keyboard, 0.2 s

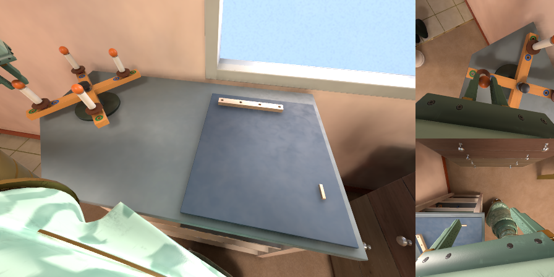R 455 175 -11, 0 100 0, 5 0 -100, 110. L -552 269 418, -15 94 30, 79 -7 61, 25. Base. Head 30 52. Camera 432, 0 79 62, 100 0 0

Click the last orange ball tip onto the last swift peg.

L> f1 x12
